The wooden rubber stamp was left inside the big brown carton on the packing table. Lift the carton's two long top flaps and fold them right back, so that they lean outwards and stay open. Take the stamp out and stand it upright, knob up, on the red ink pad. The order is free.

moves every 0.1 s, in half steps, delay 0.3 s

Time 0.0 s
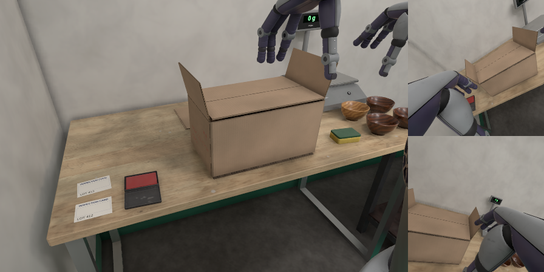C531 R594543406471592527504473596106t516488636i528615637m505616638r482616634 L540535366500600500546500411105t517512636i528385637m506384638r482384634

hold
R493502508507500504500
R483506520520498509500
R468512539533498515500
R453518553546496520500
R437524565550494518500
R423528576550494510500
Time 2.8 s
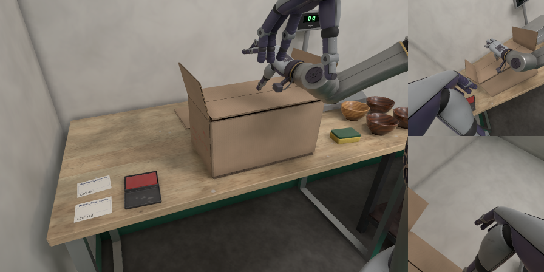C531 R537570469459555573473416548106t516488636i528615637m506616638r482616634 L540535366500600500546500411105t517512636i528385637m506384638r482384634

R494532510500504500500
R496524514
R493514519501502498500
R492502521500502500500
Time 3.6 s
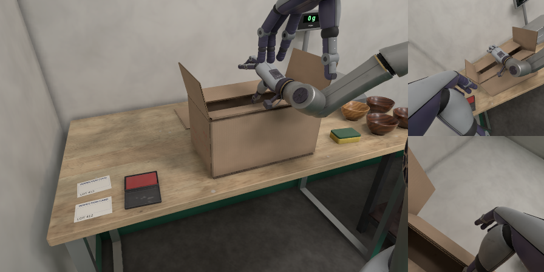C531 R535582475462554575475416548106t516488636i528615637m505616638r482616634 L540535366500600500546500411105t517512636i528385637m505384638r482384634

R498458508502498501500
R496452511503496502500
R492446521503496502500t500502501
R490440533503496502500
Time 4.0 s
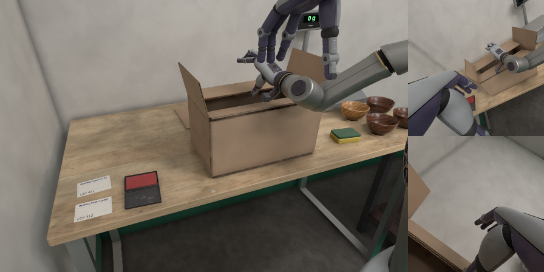C531 R534576478462554575475416548106t517486635i528615637m506616638r482616634 L540535366500600500546500411105t517512636i528385637m506384638r482384634

R483440548504496505500
R478446561504498505500
R473462570503500502500
R471474578503502502500
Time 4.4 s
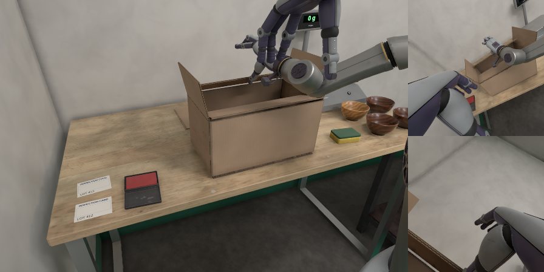C531 R533564483459552575475415545106t517487635i528615637m506616638r482616634 L540535366500600500546500411105t517512636i528385637m505384638r482384634

R469494581502502504500
R470508580502502504500
R473522570503504502500t499502500
R476532558503506502500
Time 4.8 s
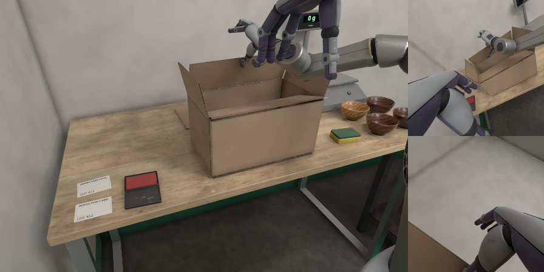C531 R526554500458550576476413544106t517487636i528615637m506616638r482616634 L540535366500600500546500411105t517512636i528385637m506384638r482384634

R483532541500504500500t500501500
R492526521495502497500
R502516497487500495500t501499500
R512508472482496492500
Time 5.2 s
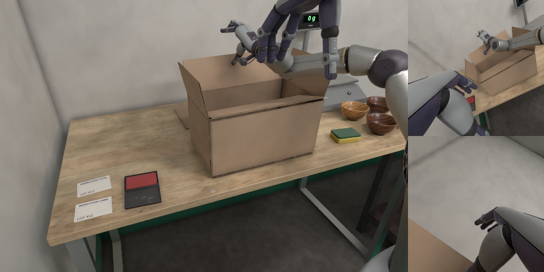C531 R521560515460549578478413544106t516489636i528615637m506616638r482616634 L540535366500600500546500411105t517512636i528385637m505384638r482384634

R523508444475496488500
R530518425471496483500t500499500
R533524415470494480500
R538528411470496480500
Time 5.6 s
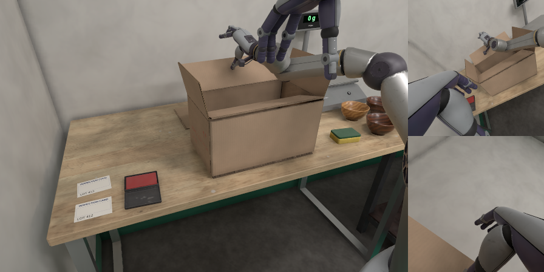C531 R522563512462559571473419553106t516488636i528615637m505616638r482616634 L540535366500600500546500411105t517512636i528385637m506384638r482384634

R537530413472498481500
R534530422473498482500
R528526435479498485500
R519518451483500490500
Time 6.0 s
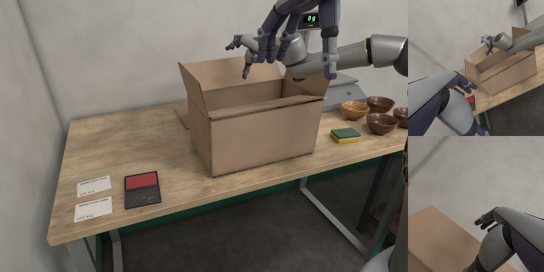C531 R529569495468576556463435566106t516487636i528615637m505616638r482616634 L540535366500600500546500411105t517512636i528385637m506384638r482384634

R510510476
R504504493497500498500
hold
hold
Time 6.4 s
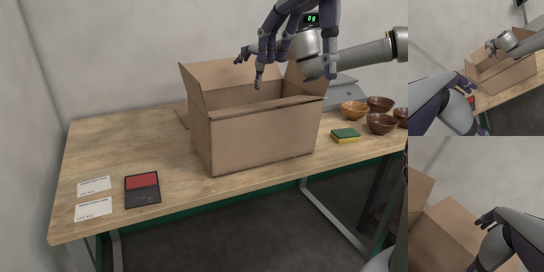C531 R535575480475587543456450575106t516488636i528615637m506616638r482616634 L540535366500600500546500411105t517512636i528385637m506384638r482384634

hold
hold
Rt506503501i500503499m500501500
Rt537526502i502514494m500509499r500504499
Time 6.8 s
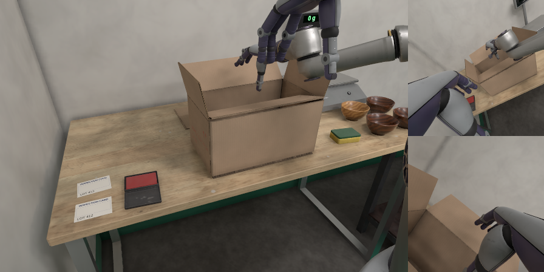C531 R536575479475588542456452576106t516488636i528615637m506616638r482616634 L540535366500600500546500411105t517512636i528385637m506384638r482384634

Rt562559488i503530483m500525494r499513495
Rt557587465i504536474m500538486r498524489
Rt516595449i504529474m500537481r496535478
Rt485570458m500526483r497530479
Rt477537478m500515486r498517486
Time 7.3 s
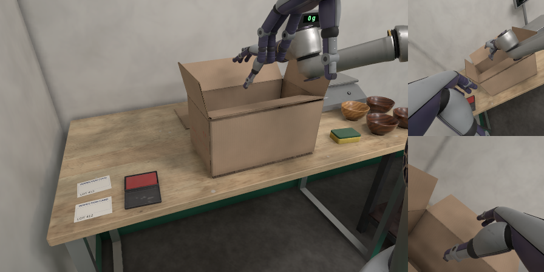C531 R536575479476588542456452576093t569526632i531637626m505633635r482625631 L540535366500600500546500411105t517512636i528385637m505384638r482384634

Rt487512494i500499501m500506493
Rt496501501i498485513m500496503r500497502
Rt502497502i496462521m500471519r502482514
Rt501497502i495452517m500453521r504461519
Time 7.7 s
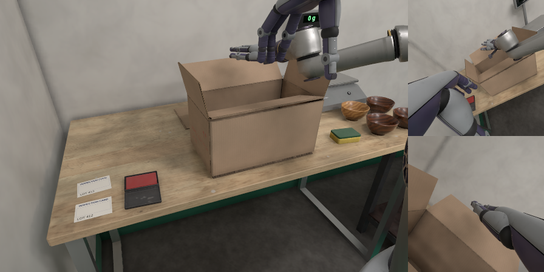C531 R536575479476588542456452576036t567611584i534659605m505668614r478658609 L540535366500600500546500411105t517512636i528385637m506384638r482384634

Rt505495502i496458506m500450511r504456514
Ri498476500m500463503r504462505
Ri499489499r502477501
Rt502499501m500492500r501487499
